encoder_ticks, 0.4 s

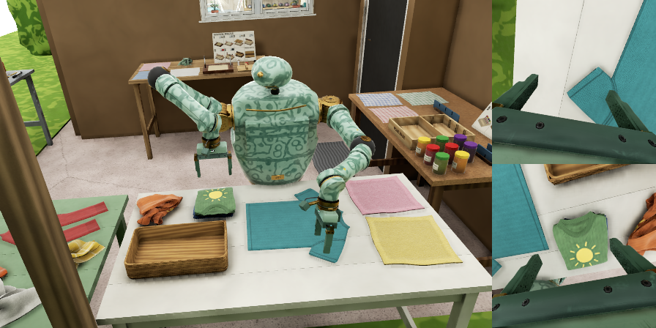R joints -3 134 20 135 -77 72 -150, 360 -274 1010, 0 0 -100, 0 -100 0, 110. L joints 92 14 -80 59 105 -95 -18, 664 79 889, 19 -14 -97, -98 0 -19, 110. Torso joints 253. Base. Camera 1634 -200 1736, -88 3 -48, 7 100 -5
2014,3575,2273,3583,1171,2872,339,110,3097,2202,1142,2717,3239,971,1845,110,253,0,0,2048

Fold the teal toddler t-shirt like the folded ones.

2014,3575,2273,3583,1171,2872,339,110,3128,2180,1120,2651,3354,816,1866,110,253,0,0,2048
